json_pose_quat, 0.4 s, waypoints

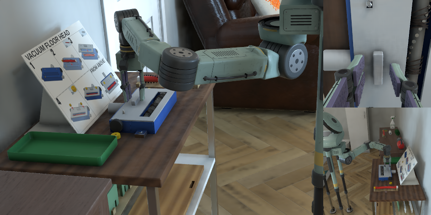R 693 -10 73, 0 0 -100, -100 0 0, 36. Base. Camera 123 1524 696, 28 -88 -38, -96 -27 -8
{"arm": {"position": [0.693, -0.010, 0.073], "rotation": [0.000, -0.707, 0.707, -0.002], "gripper": 0.036}, "base": [0.000, 0.000, 0.000]}

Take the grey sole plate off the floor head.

{"arm": {"position": [0.693, -0.010, 0.067], "rotation": [0.002, -0.711, 0.704, -0.001]}}
